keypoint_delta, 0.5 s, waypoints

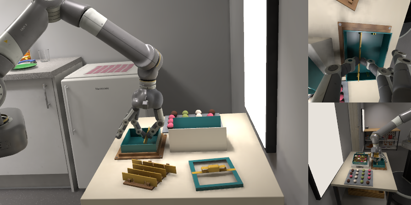R -67 458 1183, -11 99 2, -99 -11 11, 0, tips 0 -12 175, 30 100 175, 0 9 178, -30 100 175. Base. Camera 515, -2 28 96, 100 9 0

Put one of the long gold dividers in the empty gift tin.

R500507500505501499496500500t500505498i500500500m500492496r500500500 B500500500
